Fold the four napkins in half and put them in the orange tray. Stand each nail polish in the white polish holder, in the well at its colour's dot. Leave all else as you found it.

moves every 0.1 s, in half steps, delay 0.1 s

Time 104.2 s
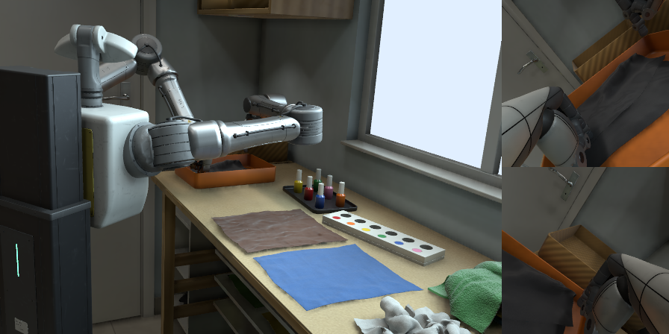C515 R502607728491598516454482587000t522547587i519551634m507547581r489543571e539562613 L463625694490597522539524411000t522452587i518447635m506453580r489456572e416525685

hold
R500504502502500498500 L498492500500502498500
R504512504504502496500 L498482498498504498500i499499500
R508520504506502494500e500506502 L498474498494508498500i500501500
R510522504506502492500 L500472496492512496500
R506518504506502492500 L506480498492518496500
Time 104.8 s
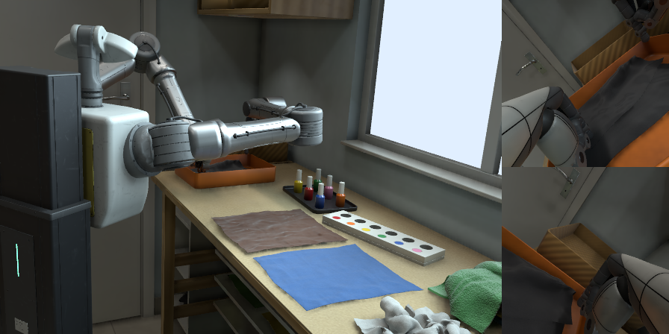C515 R504610729494598518454481587000t522547587i519551634m507547581r489543571e539563613 L463622693492598520536521409000t522452587i518447635m506453580r489456572e412521686

R502516504506502494500 L514490500490522498500i500501500
R502512504504502496500 L526498502490524498500
R502512502504500496500 L536498504490524498500
R500510502 L544498508490524498500
R500508500502502496500 L548498508488524498500
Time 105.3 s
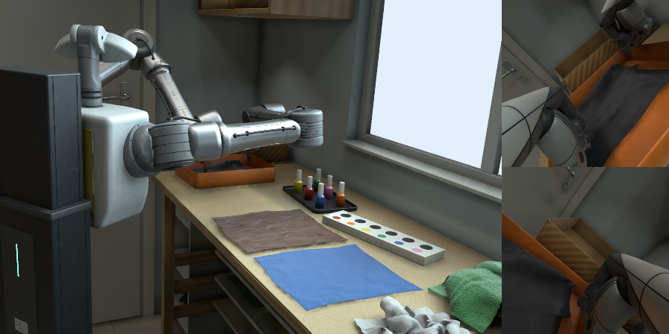C515 R506614730499598522454480586000t522547587i519551634m507547581r489543571e539564613 L469620693496599513520514403000t522452587i519449634m506453580r489456572e409521689

R500508500504502496500 L548500508488526496500
R498510500 L542500508490526496500
R498512500502500498500 L534502508492524496500
R498516500502500496500 L526504506492520498500
R498522500 L516512504492514498500
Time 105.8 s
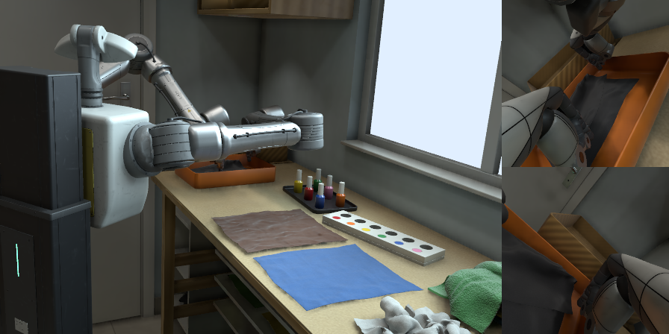C515 R506617731502597524454479586000t522547587i519551634m507547581r489543571e540567612 L481621695499600503496503400000t522452587i519449634m506453580r489456572e407526693

R498524498 L508518500496510498500e502516508
R498520498 L502520500498506498500
R498514498 L500514498
L498506500
hold
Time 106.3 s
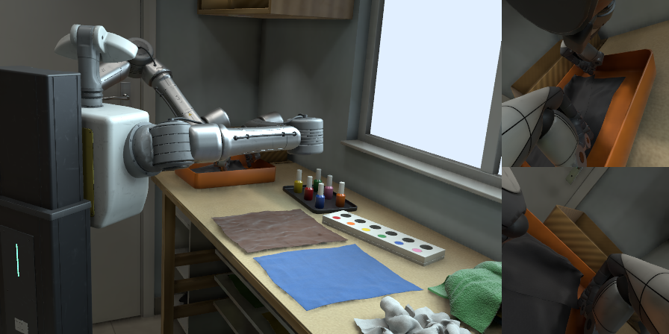C515 R506622731503597525454479586000t522547587i519551634m507547581r489543571e540570612 L483625696500600500490500401000t522452587i519449634m506453580r489456572e407528695

hold
R498500500
Li500498501
R498502498
R498504498
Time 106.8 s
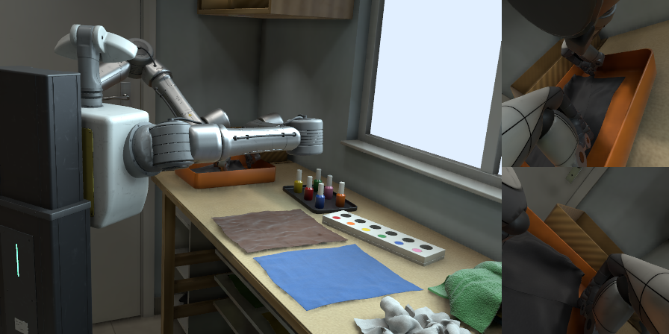C515 R506623731503597525454479586000t522547587i519551634m507547581r489543571e540570612 L483625696500600500490500401000t522452587i519449634m506453580r489456572e407528695

R498506498 L498502498
R498508498 Li499498501
R498508498
hold
R498504500
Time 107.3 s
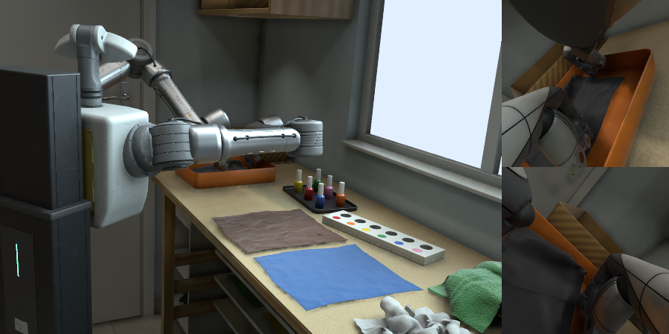C515 R506625731503597525454479586000t522547587i519551634m507547581r489543570e540571612 L484625696500600500490501401000t522452587i519449634m506453580r489456572e408529695

Rr501500501 Li499497501
R498504498r501500502 L498502500
hold
Rr500500502
R500504498
R502504494
R504504490
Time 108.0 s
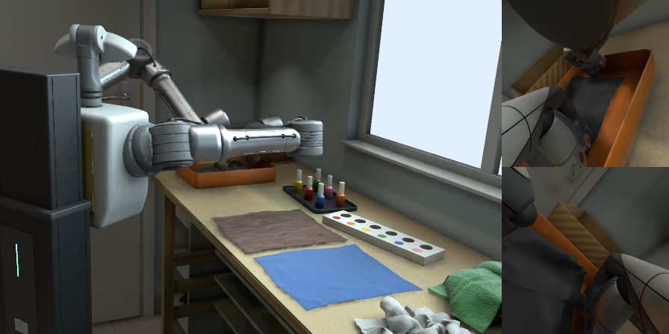C515 R507625730503597525454479586000t522547587i519551634m507547581r490544571e540571612 L484625696501600500490501401000t522452587i519449634m506453580r489456572e408529695

R506504488 Li499497501
R508504486498502500500
R510504484496502500500
R512504482r499499501
R512504482
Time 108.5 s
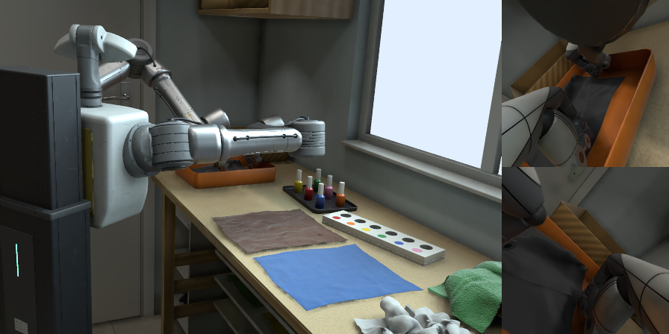C515 R508625727504597524454480587000t522547587i519551634m507547581r490544572e541571610 L484625696501600500490501401000t522452587i519449634m506453580r489456572e408529695

R512506484 Li499496501
R510506484496500500500r500499501
R508506486
R508506486
R508506490
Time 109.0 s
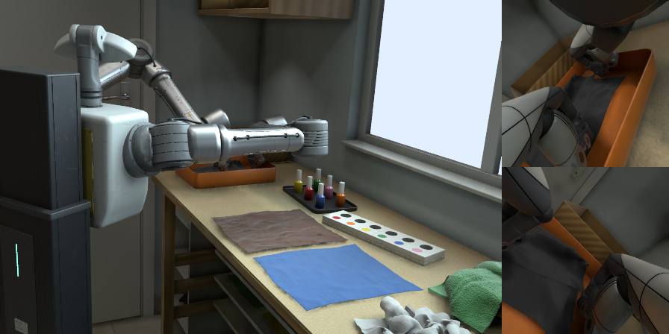C515 R511625724505597523454482587000t522547587i519551634m507547581r489543571e543570606 L484625696501600500490500401000t522452587i519449634m506453580r489456572e408529695

R506506492498500502500r501500501
Li499495502
R500506496
Rr500499502
hold
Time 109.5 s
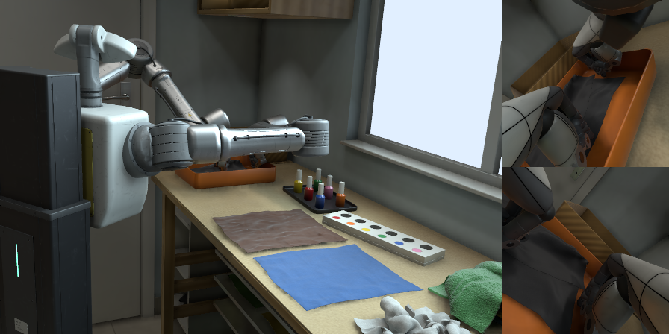C515 R512624723505597522453482587000t522547587i519551634m507547581r490544571e543569605 L484625696501600500490501401000t522452587i519448634m506453580r489456572e408529695

Li499497501
R498500498 L498498500
R498492500 L496492500i499496501
R494482502500502500500e498484502 L496484500i499497501
R492474504502502498500r500500501e496486508 L494480498i500501500
R486476506506502492500r500501500e496492508 L486484494i501503499
R484486508508502488500r500501499 L480492490i501504499
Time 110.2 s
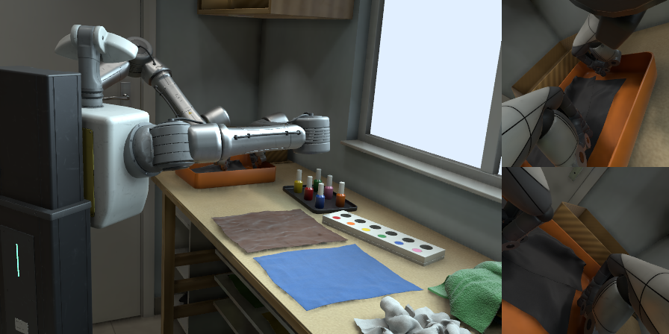C515 R511621723506597523454482587000t522547587i519551634m507547581r489543573e543567606 L483622696500600500490500401000t522452587i518445636m506453580r489456572e406526695

R482494514510502486500 L472498486
R480496518512502484500 L464498482
R478498518512504484500 L460500478
R480498518512504484500 L460500478e486490504
R484500516512504484500 L466502482e490492502
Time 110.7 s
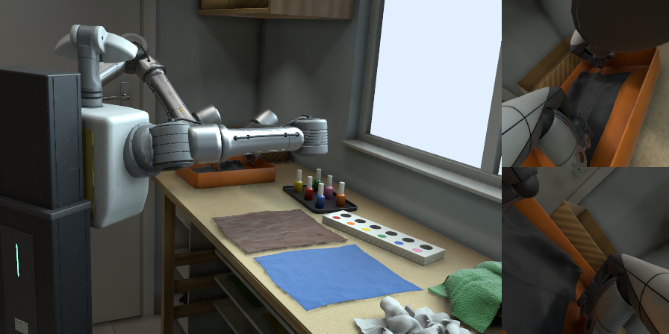C515 R507620728519593531454481587000t522547587i519551634m507547581r489543572e541572609 L475622691501600500490501401000t522452587i519448635m506453580r489456572e402524696

R490504510510504486500 L476502486
R492512506508502492500 L486508490
R496516504 L492512494
R498518502 L494514496
R498514500 L496512498
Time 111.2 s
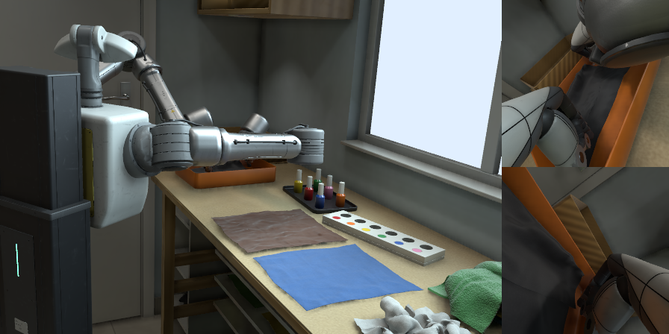C515 R506622730527589536454479586000t522547587i519551634m507547581r489543572e540577610 L471624689501600500490501401000t522452587i519448635m506453580r489456572e401524696

R498508498
hold
hold
hold
R498500500 Li499500500
R496504500
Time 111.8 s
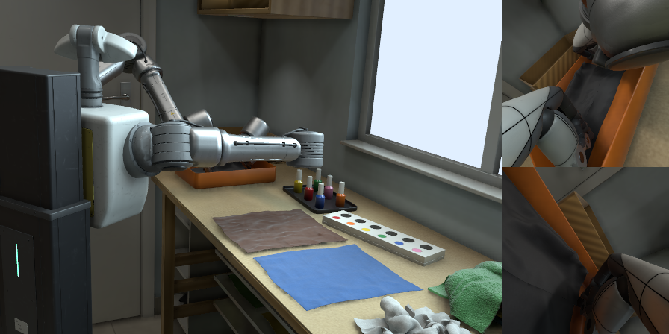C515 R506624730527589537454478586000t522547587i519551634m507547581r489543572e540579610 L471625689501600501490501401000t522452587i519449634m506453580r489456572e402525696

R496506500
hold
R498502498 Li499499500
Ri499501500
hold
Li499497501
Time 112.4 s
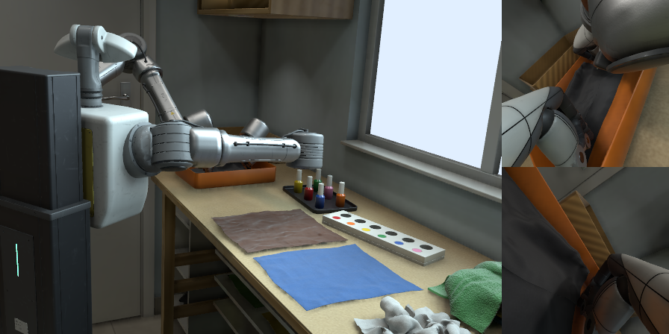C515 R506625730527589537454478586000t522547587i519551634m507547581r489543572e540580610 L471625689500600500490501401000t522452587i519450634m506453580r489456572e402525696

Ri499502501
R500500498498500500500
R504500494 Li499497501
R506500490498500498500
R508500486496498498500i500499500 Li499497501
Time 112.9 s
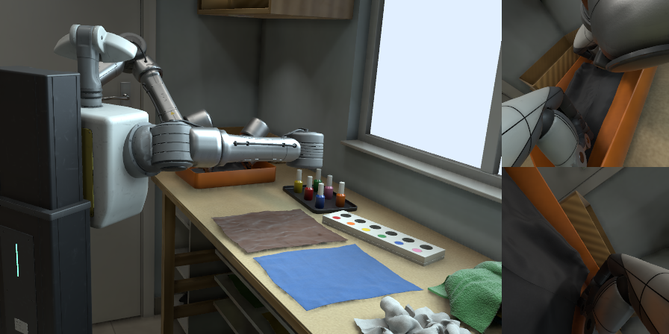C515 R506625730527589536454479586000t522547587i518553635m507547581r489543572e540579610 L471625689501600500490501401000t522452587i519449634m506453580r489456572e402525696

R510500482i500499500
R510500480496498500500i500498499
R510500480496500500500i500498499
R510502482496500498500 Li499496501
R510502482496498498500i500501500
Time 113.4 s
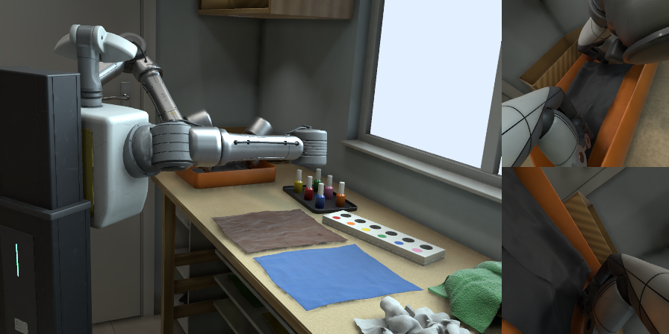C515 R509625725527590534453482586000t522547587i518554635m507547581r489543572e543576606 L471625689500600500490501401000t522452587i519449634m506453580r489456572e402525696

R508502484
R506502490
R504502492498500500500i501495499 Li499495501
Ri501494498
Ri501493498
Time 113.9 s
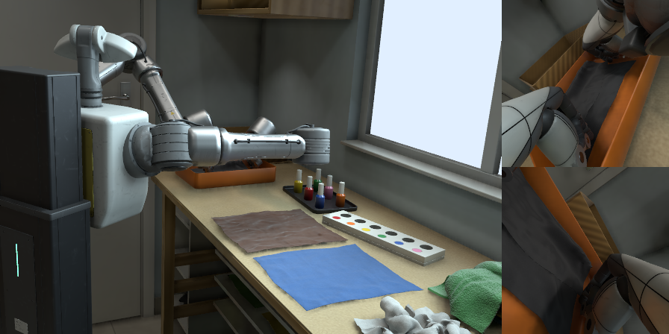C515 R511625722527591533452483586000t522547587i518558636m507547581r489543572e544575604 L471625689500600500490500401000t522452587i519449634m506453580r489456572e402525696

Ri501494498 Li499494502
Ri501493498
R498500500498500500500 L498500500
R498494498i501493497 L498494500500502500500
R496484498496498502500 L496486502500504500500i499496501
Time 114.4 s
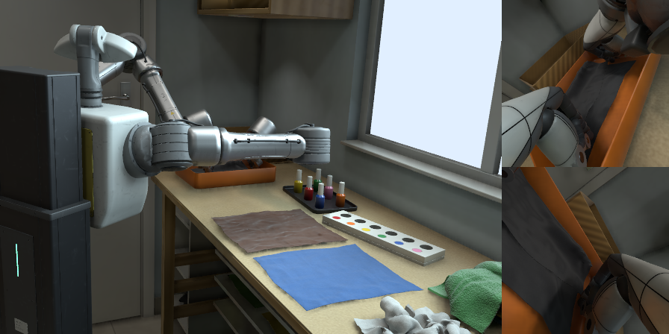C515 R511625722527591532452484586000t522547587i519550634m507547581r489543572e544574604 L471625689500600500490501401000t522452587i518447635m506453580r489456572e402524696

R494468496496498504500i500499499 L496472502500506500500i499499500
R492458494496498506500i499504502 L494462500500506500500i500503499
R492456492494496508500i499505502 L494460498500508500500i501504499
R494460490492494508500e496452504 L494464498500510500500
R496466492490488506500e494446504 L496470500500512500500
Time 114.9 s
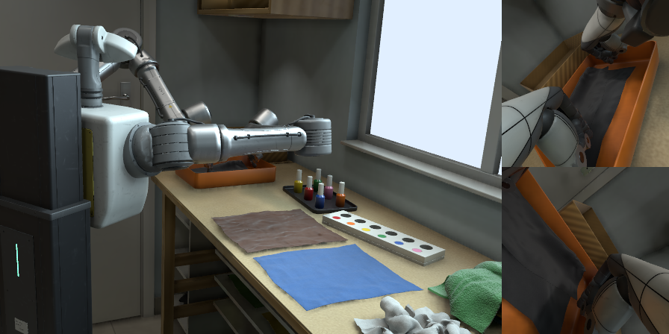C515 R510618721522593529451485586000t522547587i519551634m507547581r489543572e544567603 L470618689500600500485500401000t522452587i518446635m506453580r489456572e398520696

R496472492488482506500 L494474500500516500500
R496474492486480504500i500502501 L494478500500520500500
R494474490486478504500 L494478498500520500500e474490506
R494476490486478504500 L494482496498520500500e474490506
R494478490486478506500i499502501 L492482498500520500500
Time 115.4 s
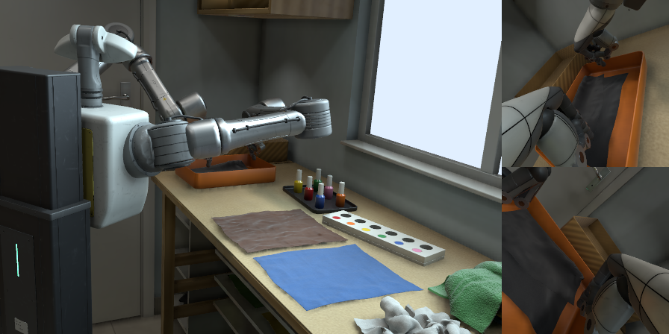C515 R509611718513597521438491578000t522547587i519551634m507547581r489543572e542555605 L469611689500600500469500405000t522452587i519448635m506453580r489456572e390516697

R494480492486478506500 L492484498500520500500
R494484490486478504500 L492484498500520500500
R496486490486478504500i500501500 L492486498500520498500
R496486490486478504500 L490488498500520498500
R496488490486478506500 L490490496498520500500
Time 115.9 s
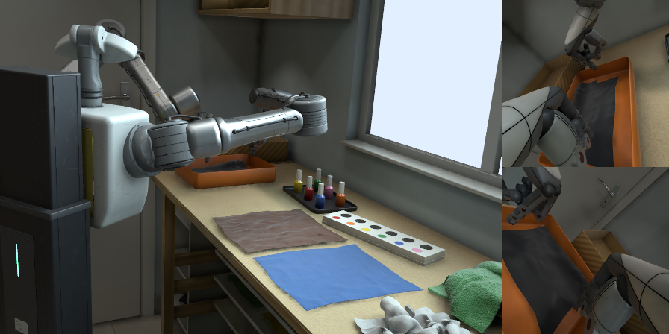C515 R509607716506599513425496566000t522547587i519550634m507547581r489543572e540555609 L468608688500600501454500411000t522452587i519448635m506453580r489456572e384515699

R496488490486478504500i500502501 L492492496498518500500
R496492492488480504500 L492494496500516500500
R498494494490484504500 L492496496500514500500
R498498494492488502500 L494498498500512500500
R498496494494492502500 L496498498500508500500
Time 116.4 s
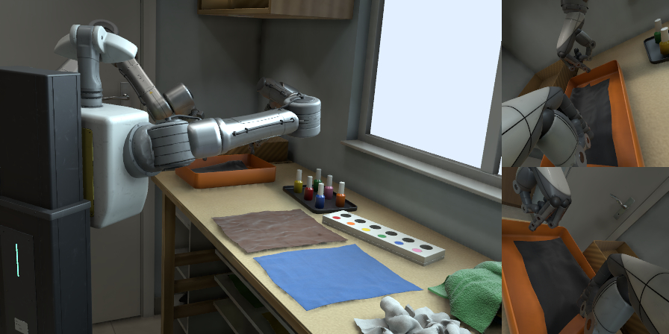C515 R508605713500600502414499551000t522547587i519551634m507547581r489543572e536557616 L466607688500600500439500420000t522452587i519448635m506453580r489456572e378516702

L496498498
R498498498500498500500
hold
hold
hold
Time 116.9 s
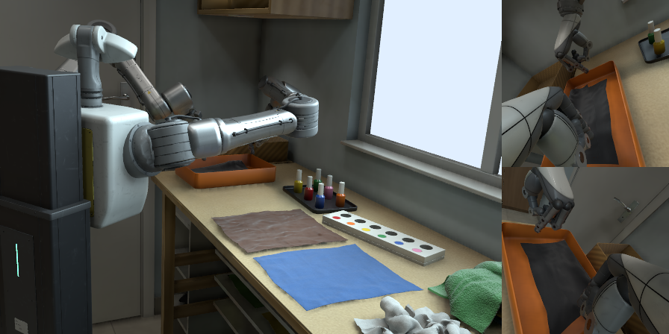C515 R508605713499600501412499548000t522547587i519551634m507547581r489543572e536557617 L466606688500600500437500422000t522452587i519448635m506453580r489456572e377516702

Lt499499508i499491502m500500504
Lt496508531i500471505m499499522r500502514
Lt490533546i500456504m499477545r499491540
Lt488552537i505450499m500442549r497451557
Lt491547517i504469497m501439532r498432544
Lt495530501i503480496r501449520
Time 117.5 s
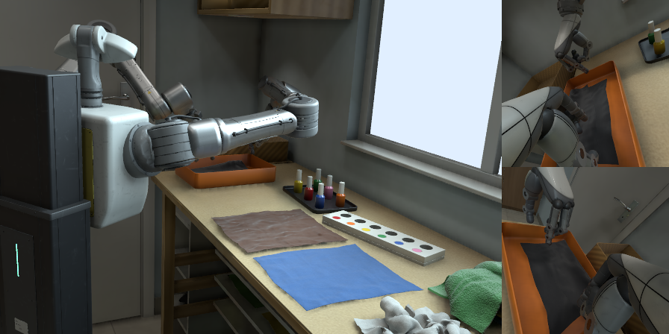C515 R508605713499600501412499548000t522547587i519551634m507547581r489543572e536557617 L466606688500600500437500422065t512490635i521400638m505417633r488432625e377516702

Li503492498m501482500r502475501
Lt499505499r501489498
Ri499501500
Rt499501509i499510503m500500504r500500501
Rt496492531i498524505m499502521r499498514 Lr500498500
